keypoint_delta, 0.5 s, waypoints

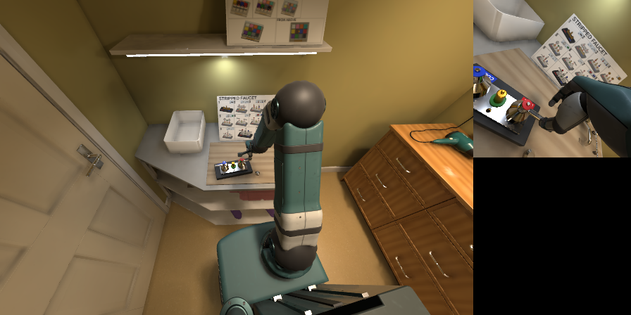R 71 697 568, 0 100 0, -12 0 99, 17, tips 15 24 124, 15 70 126, 6 43 74. Base. Head -12 52. Camera 821, 0 78 62, 100 0 0

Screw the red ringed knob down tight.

R482499492524499505512498512t500500500i499500500m500500500 B500500500
